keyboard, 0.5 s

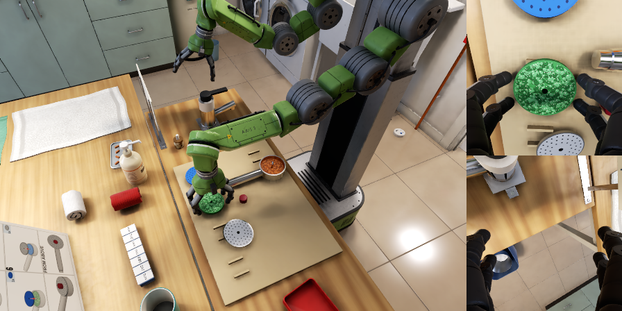R -162 659 1016, -32 95 -7, -94 -32 -7, 126, tips 18 -74 147, 18 74 147, -18 74 147, -18 -74 147. L -81 795 509, 0 100 -1, 91 0 42, 78, tips 18 47 146, 18 -47 146, -18 -48 146, -18 48 146. Camera 825, -1 75 66, 100 2 0

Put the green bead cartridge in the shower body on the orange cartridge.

L> x13 thumb 0 -8 0 index 0 10 0 middle 0 9 0 ring 0 -10 0
